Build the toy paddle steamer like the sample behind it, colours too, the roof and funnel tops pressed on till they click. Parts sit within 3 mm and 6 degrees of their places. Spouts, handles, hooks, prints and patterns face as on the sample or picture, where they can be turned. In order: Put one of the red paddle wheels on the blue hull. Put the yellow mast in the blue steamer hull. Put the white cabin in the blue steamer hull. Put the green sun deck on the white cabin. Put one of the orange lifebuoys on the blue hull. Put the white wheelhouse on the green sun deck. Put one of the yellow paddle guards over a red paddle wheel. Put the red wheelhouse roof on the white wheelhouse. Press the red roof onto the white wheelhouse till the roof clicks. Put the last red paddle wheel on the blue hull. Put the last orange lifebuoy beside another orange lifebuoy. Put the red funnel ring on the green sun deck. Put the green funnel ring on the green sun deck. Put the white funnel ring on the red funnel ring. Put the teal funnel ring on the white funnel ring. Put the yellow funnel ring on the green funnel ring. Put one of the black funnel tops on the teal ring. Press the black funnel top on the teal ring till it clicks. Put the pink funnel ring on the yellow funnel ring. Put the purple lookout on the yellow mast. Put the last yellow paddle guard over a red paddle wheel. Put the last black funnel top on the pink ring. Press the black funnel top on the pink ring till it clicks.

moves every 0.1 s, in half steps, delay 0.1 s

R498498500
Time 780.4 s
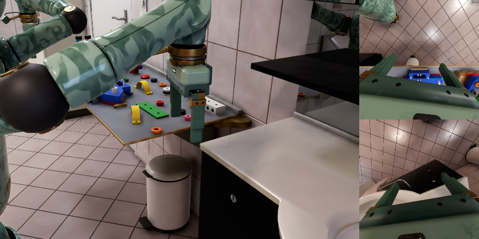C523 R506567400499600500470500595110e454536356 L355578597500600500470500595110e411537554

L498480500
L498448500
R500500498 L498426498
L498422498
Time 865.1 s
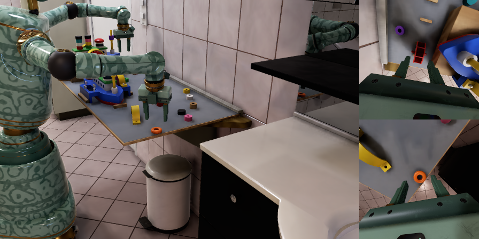C523 R483624536502599513598501479059e417562498 L422609758500600500415500447045e351550743

hold
hold
R498514500 L498518500
R498532498 L500534502
R498540498 L500542502
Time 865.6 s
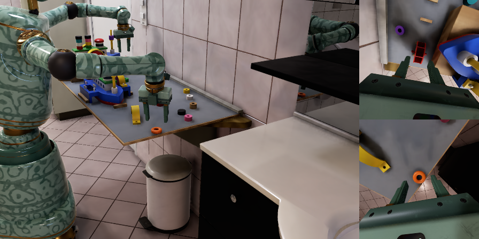C523 R483627536502599513598501479059e417563498 L422612758500600500415500447045e351551743

R498536500 L500538500
R498530500 L498532498
R498522500 L498522500
L498512500
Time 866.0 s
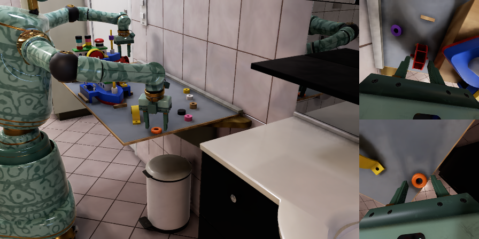C523 R483634536502599513598501479059e418564498 L422620758500600500415500447045e352555744

R498502498
hold
hold
R500500500 L500498500500500500478
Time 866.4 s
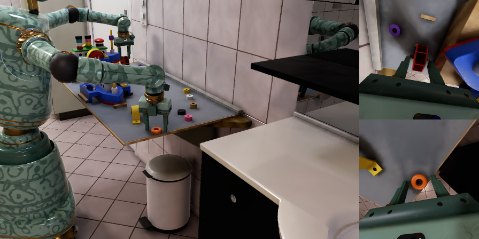C523 R483635536502599513598501479059e418564498 L422621758500600500415500447045e351555744

hold
hold
hold
L500494498
L498476498
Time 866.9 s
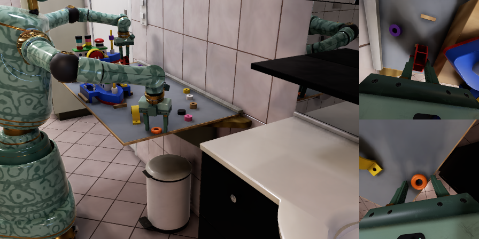C523 R483635536502599513598501479059e418564498 L422621758500600500415500447027e352555744

L498454498
L499424496
L501402490
L504396471
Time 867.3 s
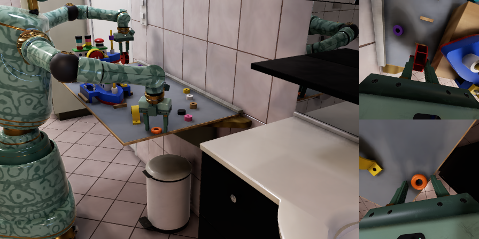C523 R483635536502599513598501479059e418564498 L422609758500600500415500447027e351548743

L508406446
L513426421
L513444405
L511462395
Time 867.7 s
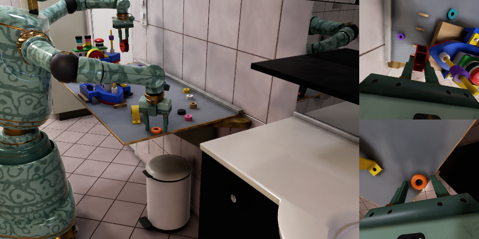C523 R483635536502599513598501479059e418564498 L424591745500600500415500447027e352540740

L508474390
L506482388
L502484387
L498484387
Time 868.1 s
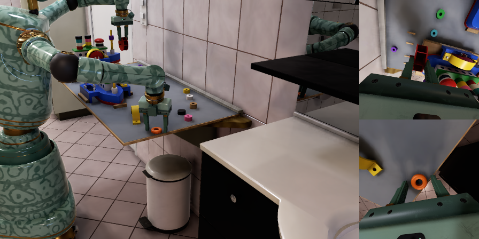C523 R483635536502599513598501479059e418564498 L426586722500600500415500447027e356536737

L496484387
L492484388
L488486387
L484486387e532482469
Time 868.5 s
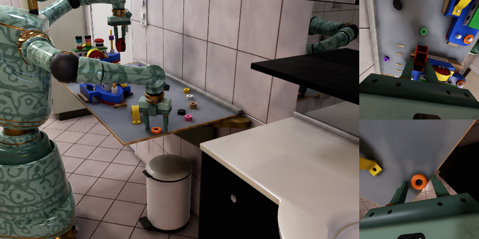C523 R483635536502599513598501479059e418564498 L425583698499600500415500447027e362533732

L482486389498500498500
L478484390
L474486389
L470486391
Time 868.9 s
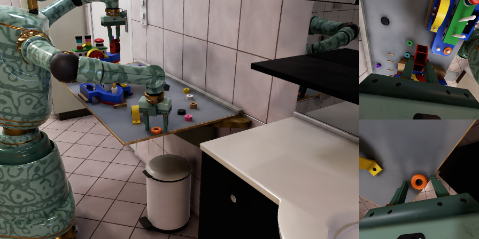C523 R483635536502599513598501479059e418564498 L421580675500600500415500447027e370530724

L466486392
L462486392
L461490395
L459500397
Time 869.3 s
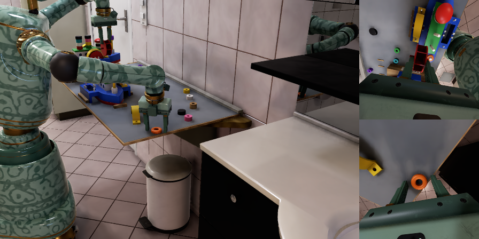C523 R483635536502599513598501479059e418564498 L414577652500600500415500447027e378527713

L458518401
L462550417
L469576436
L475588451
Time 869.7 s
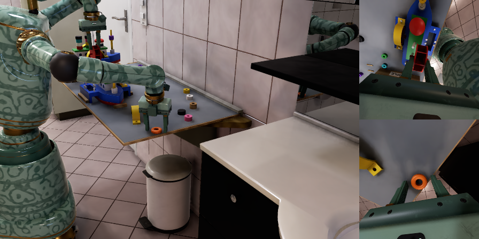C523 R483635536502599513598501479059e418564498 L405584633500600501415500447027e387531702

L478582461
L484562472
L489540481
L495520491
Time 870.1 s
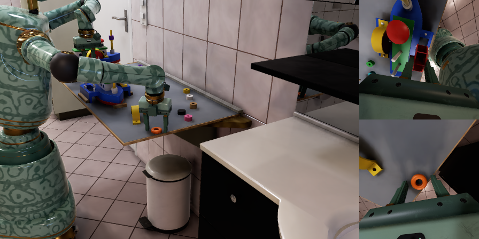C523 R483635536502599513598501479059e418564498 L402599626500600500415500447027e392539697

hold
L498500500
hold
L498500500
L496512501
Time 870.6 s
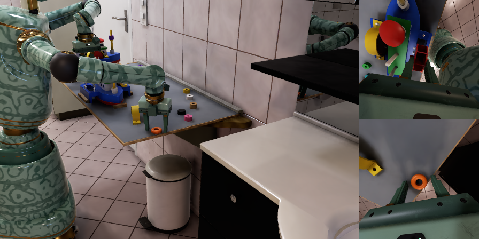C523 R483635536502599513598501479059e418564498 L401601625500600500415500447027e392540697

L496524501
L496532501498500500500
L498534498
L498532500
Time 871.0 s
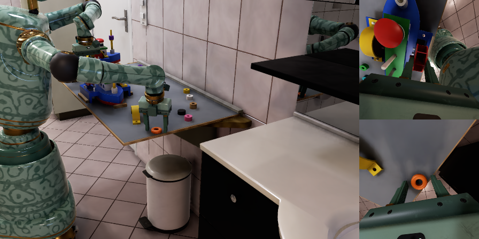C523 R483635536502599513598501479059e418564498 L401607625499600499416499446027e394544697

L498528500
L498522500
L500518500
L500514500
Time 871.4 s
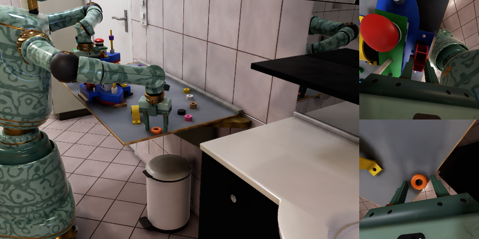C523 R483635536502599513598501479059e418564498 L401612625499600499416499446027e394547697

L498514500
L498516500
L498516500
L500510500
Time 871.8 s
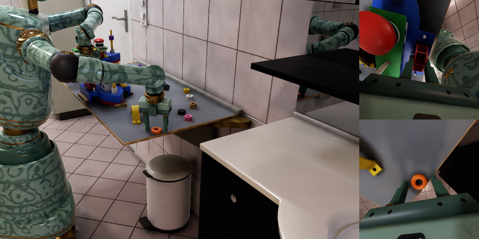C523 R483635536502599513598501479059e418564498 L401616625499600499416499446027e395549697

hold
hold
R498498500500500498477 L500500500500500500523
hold
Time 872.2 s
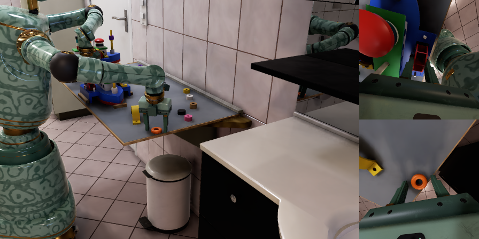C523 R483635536502599513598501479057e418564498 L401617625499600499416499446027e395549697

R500498500500500500500
hold
R497490505 L498486500
R494472515500500500495 L498466502
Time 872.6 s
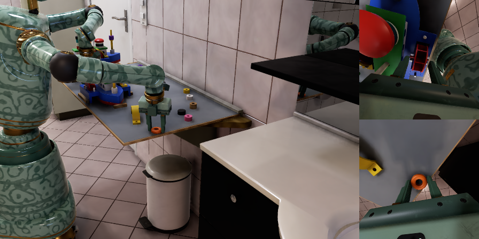C523 R483635536502599513598500479040e418564498 L401617625499600499416499446050e395549697

R489456538 L499440510
R481450567 L501416522
R475452591e523480517 L506408542
R470454599e525474521 L511416563
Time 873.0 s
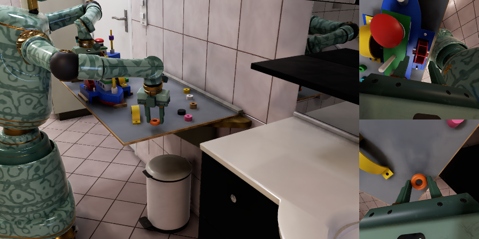C523 R479625549503599513598500479040e420561500 L402600630500600499416499447050e390539702

R468458602 L516440583
R464462602 L520470596
R462464602 L525496605
R460464601 L530506609
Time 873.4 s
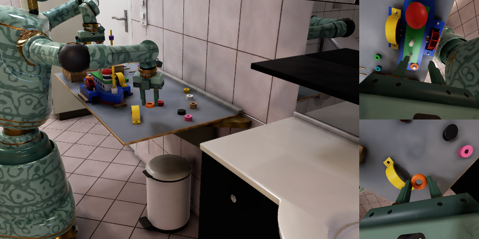C523 R473618567503599512598500479040e427556506 L405592646500600499415499447050e379536717

R456466599 L533510606
R454468600 L537510604
R451468598502500500500e537470557 L541512603
R451468598 L545512603
